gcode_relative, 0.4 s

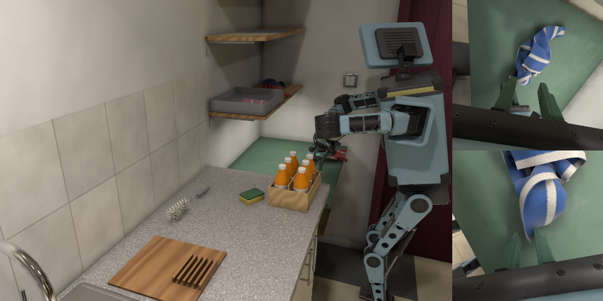R 404 -16 826, 5 25 -97, 98 -18 0, 23. L 377 117 971, 43 -14 -89, 90 8 42, 36. Base. Camera 99 1811 1659, 39 -85 -36, -91 -41 -2

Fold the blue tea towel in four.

T1 G91 G1 X0.3 Y1.4 Z-5.1 A0.0 B0.0 C0.0 S19.7
